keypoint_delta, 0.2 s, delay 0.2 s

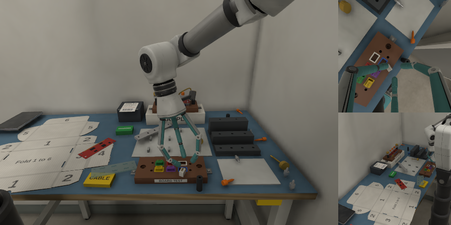R 33 353 453, 22 97 -11, 6 -13 -99, 34, tips 0 -24 200, 20 12 200, -20 12 200. Base. Camera 435, -2 41 91, 100 4 0

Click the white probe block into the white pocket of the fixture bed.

R529497488445501526450514526t500500500i500500500m500500500 B500500500
